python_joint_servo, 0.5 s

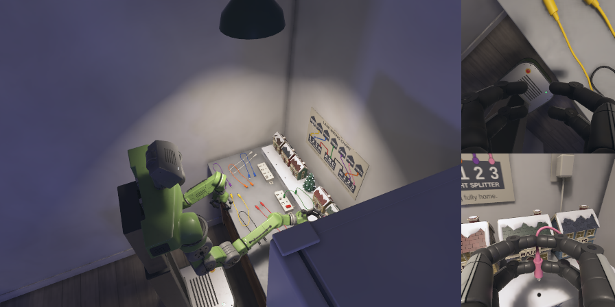R joints -14 2 35 63 106 40 -37, 749 -165 155, 95 -29 -12, -29 -96 0, 0, tips 18 -7 132, 18 5 131, -18 10 129, -18 -11 129. L joints -2 -59 72 101 116 152 -101, 302 189 51, 0 0 -100, 77 -64 0, 25, tips 19 21 131, 18 -21 131, -18 -21 131, -18 21 131. Torso joints 688. Base. Camera 80 -814 1532, 20 67 -71, 93 -35 -7
right.servo_j([-0.241, 0.036, 0.603, 1.092, 1.847, 0.702, -0.648])
right.gripper.move(0.000)
right.move_thumb(0.018, -0.007, 0.132)
right.move_index(0.018, 0.005, 0.131)
right.move_middle(-0.018, 0.010, 0.129)
right.move_ring(-0.018, -0.011, 0.129)
left.servo_j([-0.039, -1.027, 1.251, 1.769, 2.031, 2.655, -1.764])
left.gripper.move(0.025)
left.move_thumb(0.019, 0.021, 0.131)
left.move_index(0.018, -0.021, 0.131)
left.move_middle(-0.018, -0.021, 0.131)
left.move_ring(-0.018, 0.021, 0.131)
torso.move(0.688)
base.move(0.000, 0.000, 0.000)

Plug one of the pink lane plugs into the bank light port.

right.servo_j([-0.177, 0.102, 0.401, 1.112, 1.689, 0.417, -0.326])
right.move_thumb(0.018, 0.015, 0.114)
right.move_index(0.018, -0.024, 0.105)
right.move_middle(-0.018, -0.016, 0.109)
right.move_ring(-0.018, 0.017, 0.108)
left.move_middle(-0.018, -0.022, 0.131)
